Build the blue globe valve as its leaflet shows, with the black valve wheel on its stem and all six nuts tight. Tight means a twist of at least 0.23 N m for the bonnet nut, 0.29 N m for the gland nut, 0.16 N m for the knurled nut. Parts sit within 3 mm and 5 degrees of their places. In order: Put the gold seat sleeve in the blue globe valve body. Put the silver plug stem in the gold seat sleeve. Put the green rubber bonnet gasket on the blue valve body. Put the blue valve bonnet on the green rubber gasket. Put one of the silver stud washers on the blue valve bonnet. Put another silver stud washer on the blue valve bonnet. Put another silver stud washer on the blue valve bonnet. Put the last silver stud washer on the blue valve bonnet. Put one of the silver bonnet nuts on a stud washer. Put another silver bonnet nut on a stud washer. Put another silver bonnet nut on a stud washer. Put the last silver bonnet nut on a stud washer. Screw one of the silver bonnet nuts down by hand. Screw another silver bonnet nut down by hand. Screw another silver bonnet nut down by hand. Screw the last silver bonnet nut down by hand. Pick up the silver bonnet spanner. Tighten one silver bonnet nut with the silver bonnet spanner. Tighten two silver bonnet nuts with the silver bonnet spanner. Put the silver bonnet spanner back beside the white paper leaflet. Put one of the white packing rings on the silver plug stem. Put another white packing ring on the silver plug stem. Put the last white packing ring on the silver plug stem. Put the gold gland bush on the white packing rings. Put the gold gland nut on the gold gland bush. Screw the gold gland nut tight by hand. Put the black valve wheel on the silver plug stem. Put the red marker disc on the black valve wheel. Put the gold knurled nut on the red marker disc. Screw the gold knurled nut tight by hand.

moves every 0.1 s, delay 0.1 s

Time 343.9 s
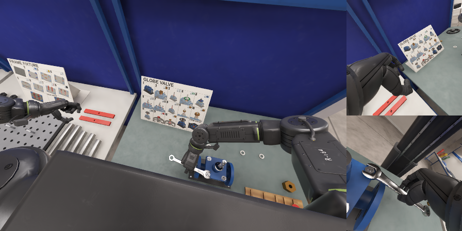C559 R520663275497600495456494411012t512526604i519551605m504551605r492536547l482535542e590583282 L397618320539592491447514416015t514480590i514441592m506464562r492466555l482467550e373543243 E513559

hold
hold
R502500503500506500500
R504500507500510500500
R504500507500510500500
hold
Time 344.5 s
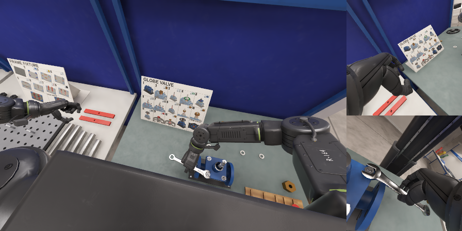C559 R521663276496600495451493413012t512526604i519551605m504551605r492536547l482535542e592583282 L397618320539592491447514416015t514480590i514441592m506464562r492466555l482467550e374543243 E513559

hold
hold
hold
hold
hold
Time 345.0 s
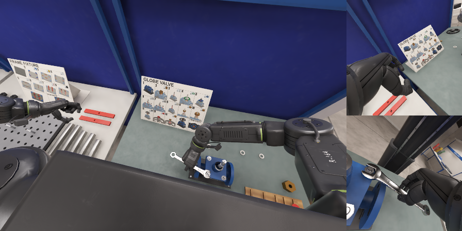C559 R521663278496600495447493415012t512526604i519551605m504551605r492536547l482535542e593583281 L397618320539592491447514416015t514480590i514441592m506464562r492466555l482467550e373543243 E513559

R503499503501505500500
R505499506501510500500
R505499506
R504500504500506501500
hold
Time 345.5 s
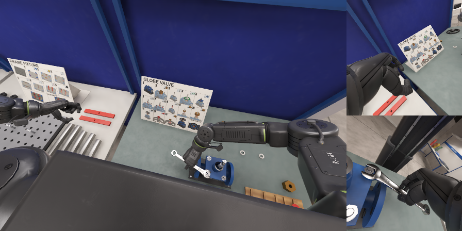C559 R522663279496600496441494420012t511527604i519551605m504552605r492536547l482535542e595583280 L397618320539592491447514416015t514480590i514441592m506464562r492466555l482467550e374543243 E513559

R502500502500501500500
hold
hold
hold
hold
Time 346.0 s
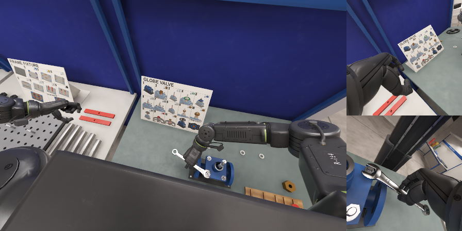C559 R522663280495600495439493421012t512526604i519551605m504552605r492536547l482535542e595583279 L397618320539592491447514416015t514480590i514441592m506464562r492466555l482467550e373543243 E513559

R503500502501503500500
R504499503501506500500
R505499505500508500500
R506499506500509500500
R507500507500509500500t503520492m500485493
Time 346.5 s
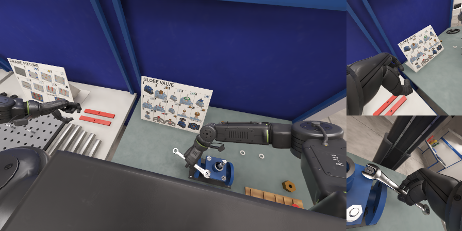C559 R523663281495600496435494424012t511527604i519551605m504552605r492536547l482535542e597583278 L397618320539592491447514416015t514480590i514441592m506464562r492466555l482467550e374543243 E513559

R507500507501510500500
R507500507501510500500e508496496
R500499498500497500500i499486495m501484491e497500503
hold
Ri498487495m499484492
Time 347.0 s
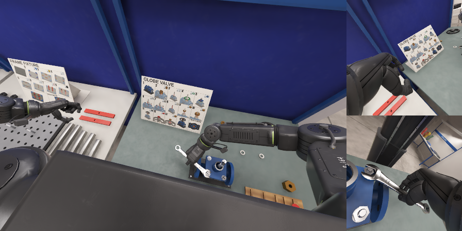C559 R524663282495600496428494431012t510527604i519552605m505552605r492536547l482535542e599582277 L397618320539592491447514416015t514480590i514441592m506464562r492466555l482467550e374543244 E513559

R501500499t504522492m496487494
hold
hold
Rt505523491m500486493
hold
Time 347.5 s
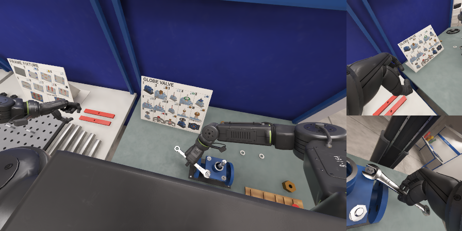C559 R524663281495600496431493428012t511526604i519551605m504551605r492536547l482535542e598583277 L397618320539592491447514416015t514480590i514441592m506464562r492466555l482467550e373543243 E513559

hold
hold
hold
R504499503501505500500
R507499507501510501500
R507499507501509501500
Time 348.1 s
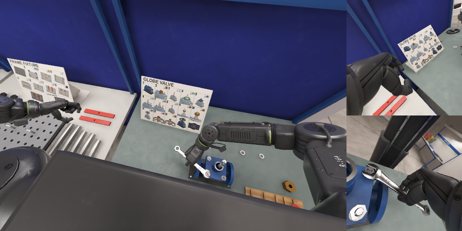C559 R524663282495600496430494429012t511526604i519551605m504551605r492536547l482535542e598583277 L397618320539592491447514416015t514480590i514441592m506464562r492466555l482467550e373543243 E513559

hold
R504500503500502500500t504521492i499486495m500483492
hold
hold
Rt504519493
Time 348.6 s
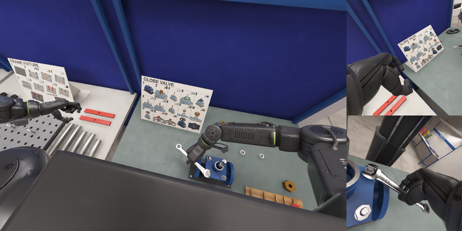C559 R525663283494600497425493434012t511528604i521552605m503553606r492536547l482535542e600583276 L397618320539592491447514416015t514480590i514441592m506464562r492466555l482467550e374543244 E513559

hold
Rt504517494i497487495m501484492
R503500502500502500500t504516494
R504500503500503500500
hold
Rt503517494i497486495
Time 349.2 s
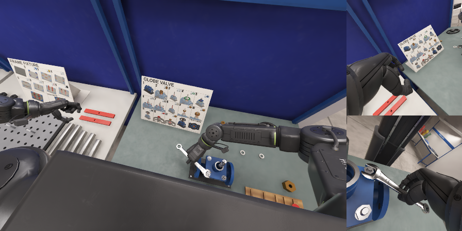C559 R525663284494600496424493436012t512528604i521552605m504553606r492536547l482535542e601583275 L397618320539592491447514416015t514480590i514441592m506464562r492466555l482467550e374543243 E513559

hold
hold
R504500502501502500500
R505500503501503500500
hold
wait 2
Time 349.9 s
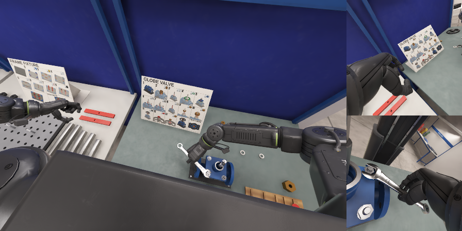C559 R526663284494600497422493438012t511528604i520552606m504553606r492536547l482535542e602583274 L397618320539592491447514416015t514480590i514441592m506464562r492466555l482467550e374543243 E513559

R504499502500502500500
R504500503500503500500
R504500503500503500500
hold
hold
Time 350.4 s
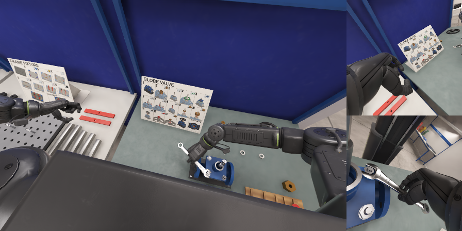C559 R526663284494600497421493440012t511528604i520552606m504553606r492536547l482535542e602583274 L397618320539592491447514416015t514480590i514441592m506464562r492466555l482467550e374543243 E513559

hold
R504500502500502499500
R505500503500503499500t504517494m500483491
hold
hold
hold
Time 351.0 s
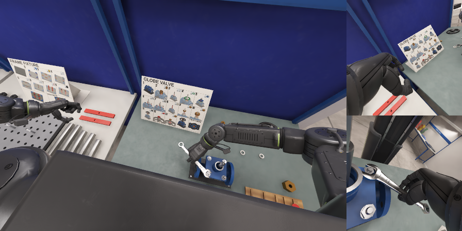C559 R527663285494600497419494442012t511527604i519552605m503553605r492536547l482535542e603582274 L397618320539592491447514416015t514480590i514441592m506464562r492466555l482467550e374543243 E513559

hold
R504499502500502500500
R504499503500503500500
R505500503
R504500503501502500500
R504500502
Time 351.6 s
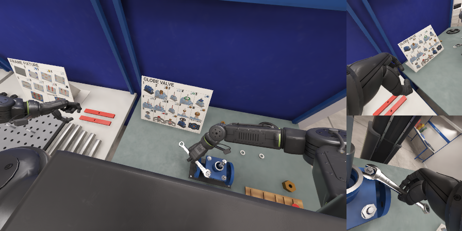C559 R527663285494600497418493443012t511527604i519552605m503553605r492536547l482535542e603582273 L397618320539592491447514416015t514480590i514441592m506464562r492466555l482467550e374543244 E513559

hold
hold
R504500503500502500500
R505500503500503500500
R505500503500503500500i498485494m501482490
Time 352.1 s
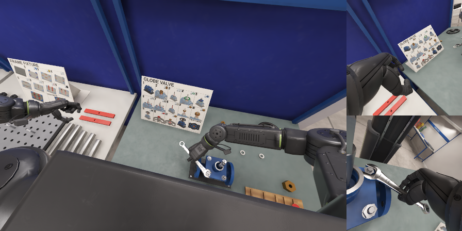C559 R527663285494600497417494444012t511527604i519552605m503553605r492536547l482535542e604582273 L397618320539592491447514416015t514480590i514441592m506464562r492466555l482467550e374543243 E513559

hold
hold
R504500502500502500500t504519493
R505500503500503500500
hold
hold
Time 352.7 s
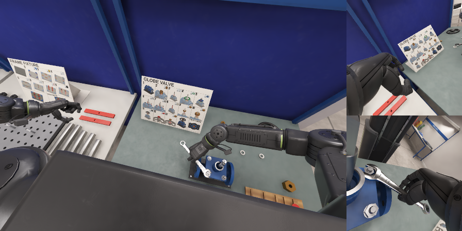C559 R528663285494600497416493447012t511527604i520552605m503553605r492536547l482535542e604582272 L397618320539592491447514416015t514480590i514441592m506464562r492466555l482467550e374543243 E513559

hold
R502500501501498500500
R500500499501495500500
R498500498500492500500
R497500497500492500500
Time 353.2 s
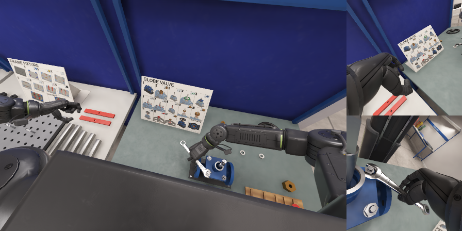C559 R527663285494600498417494444012t511527604i520551605m503552605r492536547l482535542e604582272 L397618320539592491447514416015t514480590i514441592m506464562r492466555l482467550e374543243 E513559

R497499496501494498500
R497499496502496497500t503522492
R497499498
R496499500501499499500i498488495m502486492
R495499503
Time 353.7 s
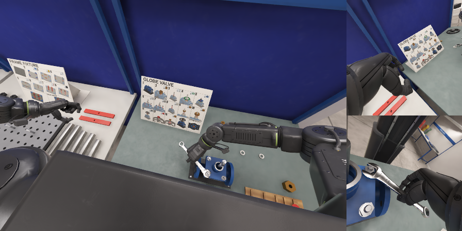C559 R526663284497600499421497438012t512524605i519549605m503549604r492536547l482535542e601582274 L397618320539592491447514416015t514480590i514441592m506464562r492466555l482467550e373543243 E513559

R493499504t502522492i498489496m499489495
R492499505t500521493i499491497m496493497e492499508
R491498506t499520493
R492498505t500518494i499491497m499490495
R493497504
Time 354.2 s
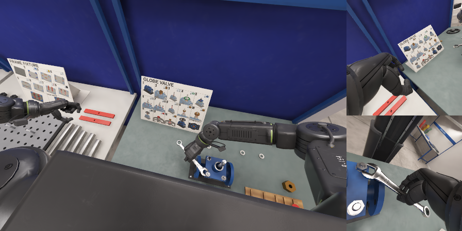C559 R522663287497600499422497438013t512524605i520550605m505550604r492536547l482535542e598582277 L397618320539592491447514416015t514480590i514441592m506464562r492466555l482467550e373543243 E513559

R496496502t501517495i498492497m500491496
R497496501i499492497
Rt501516495m499492496
Rt501517494i499493497
Rt501517495
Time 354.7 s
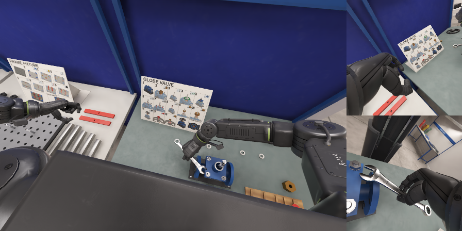C559 R520662288497600499422497438013t512524605i519549605m506550604r492536547l482535542e597582278 L397618320539592491447514416015t514480590i514441592m506464562r492466555l482467550e373543243 E513559

Rt502518494
Rt502522492i499491497m500490495
Rt502523491i499490496
Rt502524491m499489495
Rt502523491
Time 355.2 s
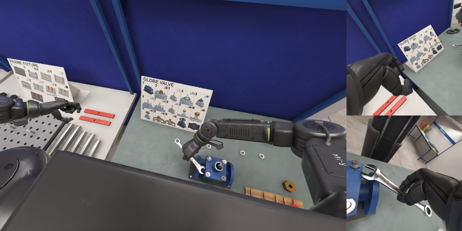C559 R520662288497600499422497438012t512525604i519550605m506550604r492536547l482535542e597582278 L397618320539592491447514416015t514480590i514441592m506464562r492466555l482467550e373543243 E513559

hold
R501498499t502521492
R501494499
R501489499
R501485499
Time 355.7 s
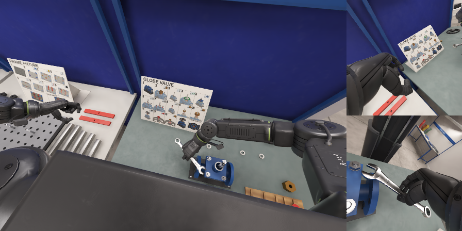C559 R520661288497600499422497438012t512525604i519550605m505550604r492536547l482535542e597582278 L397618320539592491447514416015t514480590i514441592m506464562r492466555l482467550e373543243 E513559

R501485499
R501489499
hold
hold
hold
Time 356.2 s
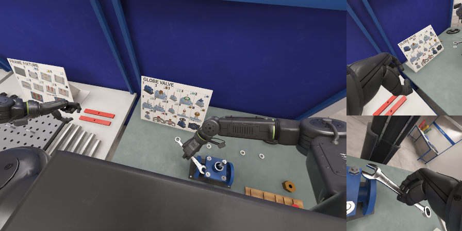C559 R520656288497600499422497438012t512525604i519550605m505550604r492536547l482535542e598579279 L397618320539592491447514416015t514480590i514441592m506464562r492466555l482467550e373543243 E513559

B499501500
B494508500
R500499498t501522492i499491497m500490495 B486520501
B477532501
B473537501
B474536501
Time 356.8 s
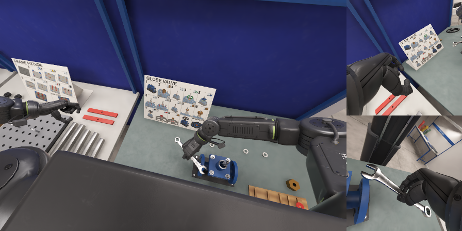C559 R519657287496600499422496438012t512525604i519550605m506550604r492536547l482535542e595579277 L396617319538592491447514416015t514480590i514441592m506464562r492466555l482467550e370543241 E512559

Rt501521493 B480528502
Rt501520493 B489515501
hold
Ri500492497m499491496
hold
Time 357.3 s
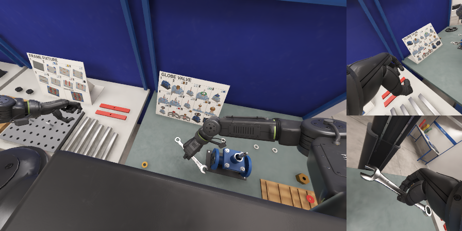C559 R523656288497600499422498438013t511525604i519550605m506550604r492536547l482535542e602579279 L399618320539592491447515417015t514480590i514441592m506464562r492466555l482467550e377543244 E513559

hold
Rt501519493
hold
Rt502519494
hold
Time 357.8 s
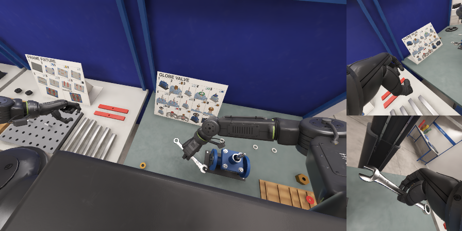C559 R520656288497600499422497438013t511525604i520549605m506550605r492536547l482535542e599579279 L397618319539592491447514416015t514480590i514441592m506464562r492466555l482467550e374543243 E513559

Rm499490495
Rt503520493
hold
hold
R504499505500503500500
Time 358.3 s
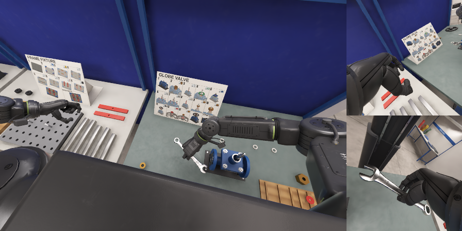C559 R520656288497600499422497438013t512524604i520549605m505550604r492536547l482535542e598579278 L397618320539592491447514416015t514480590i514441592m506464562r492466555l482467550e373543243 E513559

R511500512500507500500
R519501522500513500500
R524502529500517500500t502521492i498492497
R527502535500520500500
R528502537500522500500
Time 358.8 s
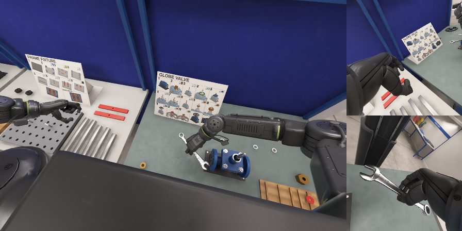C559 R525657295497600499414497449012t512525604i520549605m505550604r492536547l482535542e601579276 L397618320539592491447514416015t514480590i514441592m506464562r492466555l482467550e373543243 E513559

R529501538500522500500t503522492i499491497m499489495e509497493
R530501539500522500500e507496495
R530502539500522499500t503523491i499490496
R531502538500523499500t502522492
R533502536500523500500
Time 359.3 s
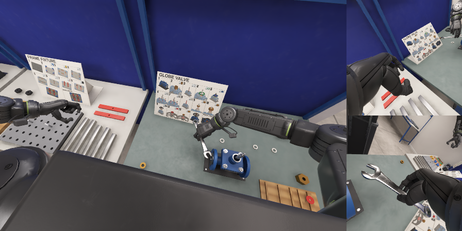C559 R538658312497600499402496480012t512525604i520550605m504550605r492536547l482535542e605578273 L397618320539592491447514416015t514480590i514441592m506464562r492466555l482467550e373543243 E513559

R535502533500522500500
R539501527500522500500
R543500522500521499500t502521493i498491497e510495491
R548500514500515499500
R552500507
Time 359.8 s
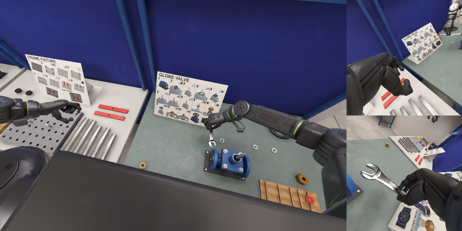C559 R554659326497600499401497513012t512525604i520550605m504550604r492536547l482535542e608579269 L397618319539592491447514416015t514480590i514441592m506464562r492466555l482467550e373543243 E513559

R553500498t501520493m501491496
R553500492i499491497
R550499488t501519494i499492497
R545498486500500500500t501518494m499491496e512494484
R534497485t501517494i499493497m499492496
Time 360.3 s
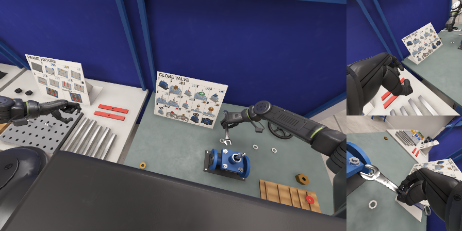C559 R576659326497600499402497520013t512525604i520550605m506550605r492536547l482535542e613578262 L397618320539592491447514416015t514480590i514441592m506464562r492466555l482467550e373543243 E513559

R524497484t501517495i499494498
R514498486
R509501489t502519494i499493498m499491496
R505504493t502519493i499492497
R502506496
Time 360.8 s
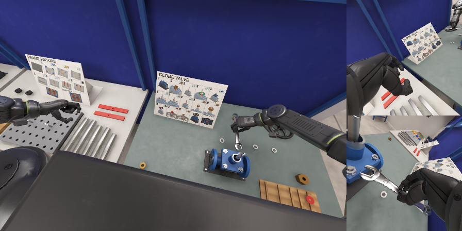C559 R587659320497600499402497520013t512525605i520550605m506550605r492536547l482535542e617576257 L397618320539592491447514416015t514480590i514441592m506464562r492466555l482467550e373543243 E513559

R500506497t502517494i498493497
R500505498
R500503498t502519493i498492497
Rt502521492i499491497m499489495
R500500498t502522492i499490497
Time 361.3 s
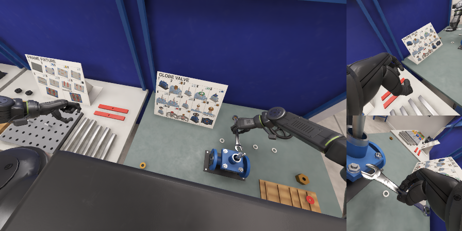C559 R587661319497600499402497520013t512525604i519550605m506550605r492536547l482535542e616577256 L397618320539592491447514416015t514480590i514441592m506464562r492466555l482467550e373543243 E513559

Ri499490496m498489494
hold
hold
Rt502520493i499492497m500490496
Rt502522492i498491497
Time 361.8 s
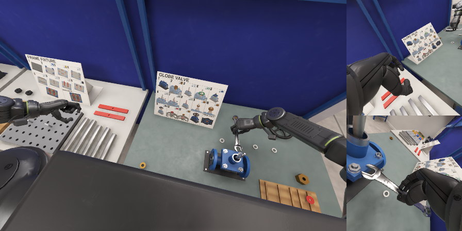C559 R587661319497600499402497520012t512525604i520550605m505550604r492536547l482535542e616577256 L397618320539592491447514416015t514480590i514441592m506464562r492466555l482467550e373543243 E513559

hold
hold
R501500499500501500500t502520493i499491497
R502501497
R503502496500502500500t502518494i499492497
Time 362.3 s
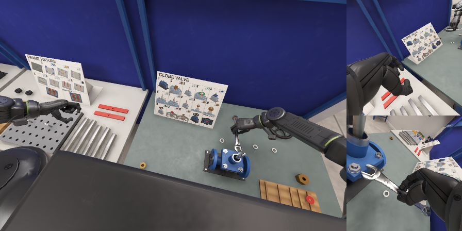C559 R587661319497600499402497520013t512525604i519550605m506551605r492536547l482535542e616577256 L397618320539592491447514416015t514480590i514441592m506464562r492466555l482467550e373543243 E513559

R504503495501502500500m499490495
R504503495501502500500t502517494
R503502494
R500500495
R497499497500498500500t502520493
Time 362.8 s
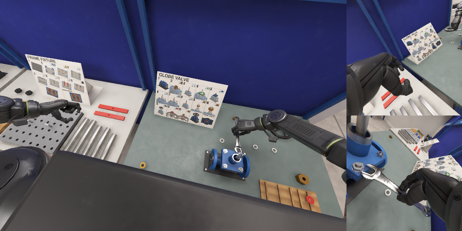C559 R588663318497600500403497523013t513525604i519550605m506550605r492536547l482535542e617578255 L397618320539592491447514416015t514480590i514441592m506464562r492466555l482467550e373543243 E513559

R495499497500497500500t502522492i499491497m498490495
R494499498500495500500
R493499498500494500500
R493499499500493501500
R493499499500493501500
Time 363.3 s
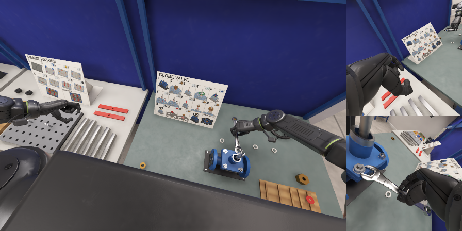C559 R586663317497600500402497518013t511525604i519550605m505550605r492536547l482535542e617578255 L397618320539592491447514416015t514480590i514441592m506464562r492466555l482467550e373543243 E513559

R493499499500493500500
R493499498500492500500
R493499497500492500500
R493499497500492500500
R494499497500493500500t503521493i499492497e497497508
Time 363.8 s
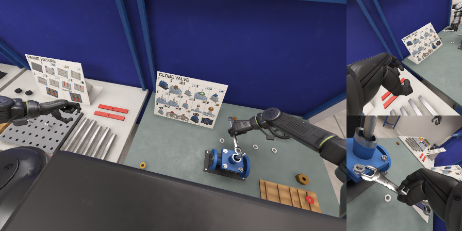C559 R583663317496600499400497506013t511525604i519550605m505550605r492536547l482535542e615579258 L397618320539592491447514416015t514480590i514441592m506464562r492466555l482467550e373543243 E513559

R497499496500495500500e498498506
R500499496
R501500495
R502500494t504519493i499493497
R503499493
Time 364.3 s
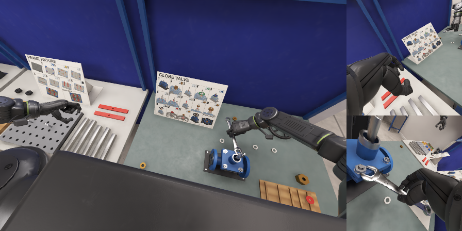C559 R582663316497600499400497499013t511525604i519550605m504550605r492536547l482535542e614578259 L397618319539592491447514416015t514480590i514441592m506464562r492466555l482467550e373543243 E513559

R504499492i499493498m500490496
R501499499t505520492i499492497m500490495
R500500500t506520493m500489495
hold
hold
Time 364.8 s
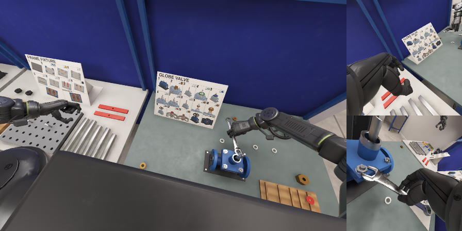C559 R582663315497600499400497499013t511525604i520550605m504551605r492536547l482535542e615578258 L397618319539592491447514416015t514480590i514441592m506464562r492466555l482467550e373543242 E513559

hold
hold
R499499502t505522492i498491497
R499498504m500488494
R498498507500500500500
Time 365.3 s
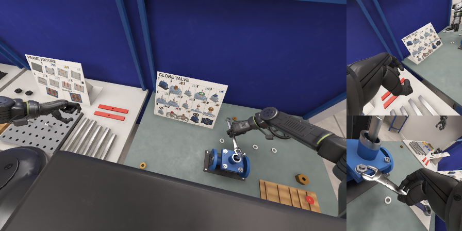C559 R582663316497600499400497499013t511525604i520550605m505551605r492536547l482535542e614579259 L397618320539592491447514416015t514480590i514441592m506464562r492466555l482467550e373543243 E513559

R498498507
R498498505
Rm499490495
R500499500
hold
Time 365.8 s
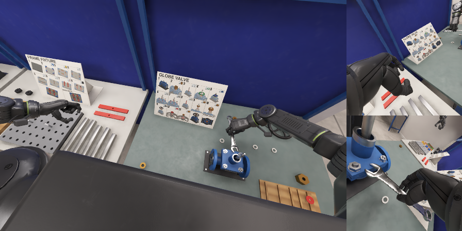C559 R581663319497600499400497499012t513525604i519551605m505550605r492536547l482535542e613579261 L397618320539592491447514416015t514480590i514441592m506464562r492466555l482467550e373543243 E513559

Rt502521492
hold
hold
R502499499
R504499499499501500500
R506499498499502499500
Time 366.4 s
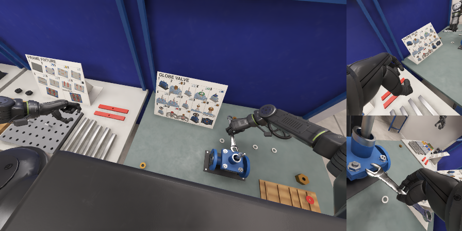C559 R581663319497600499400497499012t513525604i519551605m504550604r492536547l482535542e613579261 L397618320539592491447514416015t514480590i514441592m506464562r492466555l482467550e373543243 E513559

R506499498499502499500
R506499498499502499500t501521492
R507499498499502500500
R507499498498502500500
R507500498498502499500
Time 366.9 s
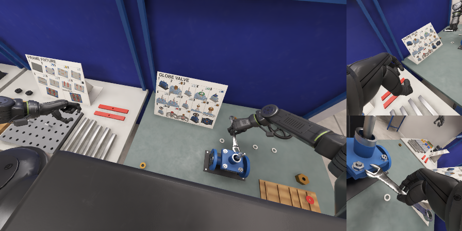C559 R584663318497600497400498503012t513525604i519551605m504550604r492536547l482535542e613579261 L397618320539592491447514416015t514480590i514441592m506464562r492466555l482467550e373543243 E513559

R507500498499502499500
R507499498499502499500
R507499498499503499500
R506499498
R505499497499502500500
